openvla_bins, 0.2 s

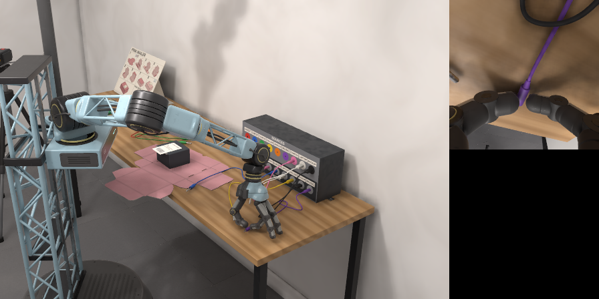R 91 287 1994, -7 99 15, 89 13 -44, 7, tips 0 -18 159, 30 107 170, 0 12 161, -30 105 171. Base. Camera 1112, 0 -91 -42

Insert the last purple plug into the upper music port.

130 122 128 128 128 128 34 128 124 128 128 136 123 128 133 128 128 135 123 128 128 128
